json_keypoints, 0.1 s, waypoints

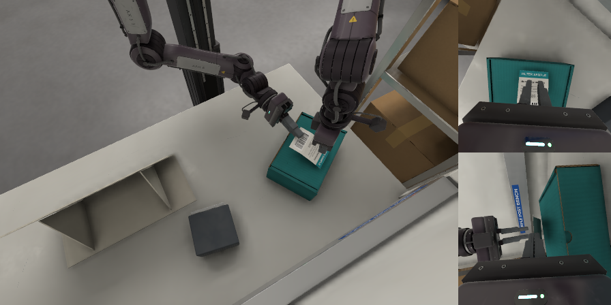R 495 -34 134, 99 -3 -17, -17 1 -99, 0. L 575 -19 153, 13 5 -99, 33 -94 0, 12. Base. Camera 665 -385 734, -38 23 -90, 62 79 -6
{"right": {"points": [377.0, -30.8, 154.8, 497.0, -34.0, 144.4, 493.5, -33.9, 124.4]}, "left": {"points": [559.6, -24.6, 272.0, 580.1, -34.2, 153.1, 569.5, -4.1, 153.1]}, "base": [0.0, 0.0, 0.000]}

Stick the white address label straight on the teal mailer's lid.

{"right": {"points": [376.4, -32.0, 138.2, 496.3, -35.2, 127.5, 492.9, -35.0, 107.8]}, "left": {"points": [565.2, -23.0, 241.9, 589.0, -41.3, 123.1, 572.9, 6.0, 123.1]}, "base": [-0.4, 0.0, 0.000]}
